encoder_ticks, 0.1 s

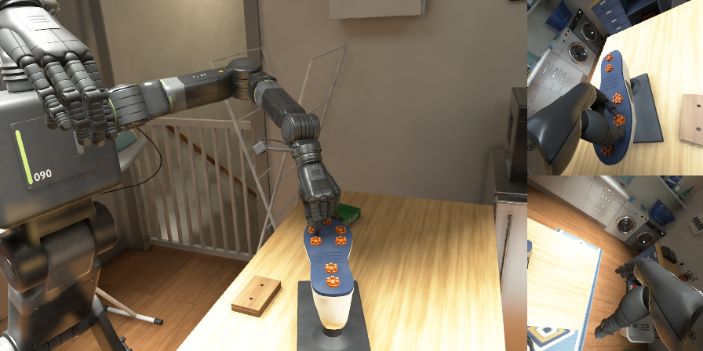R joints 116 37 -71 96 -97 103 -123, 441 -152 1359, 0 0 -100, 100 0 0, 96, tips 15 -12 123, 21 106 124, 4 106 125, -13 107 122, -28 104 102. L joints 106 70 -120 102 99 -38 -10, 458 326 1017, 1 0 -100, -81 59 0, 8, tips 15 -31 124, 15 -62 125, 7 -45 63, -10 -43 56, -21 -42 51. Torso joints 381. Base. Camera 949 -421 1480, -60 72 -35, 78 62 -6
3369,2466,1235,3136,943,3221,646,96,15,-12,123,21,106,124,4,106,125,-13,107,122,-28,104,102,3255,2845,677,3204,3169,1618,1934,8,15,-31,124,15,-62,125,7,-45,63,-10,-43,56,-21,-42,51,381,0,0,2048

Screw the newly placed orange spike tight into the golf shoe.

3369,2466,1235,3136,943,3221,646,96,15,-12,123,21,106,124,4,106,125,-13,107,122,-28,104,102,3148,2824,805,3103,3373,1509,1571,0,16,-42,120,18,-52,121,7,-45,63,-10,-43,56,-21,-42,51,381,0,0,2048
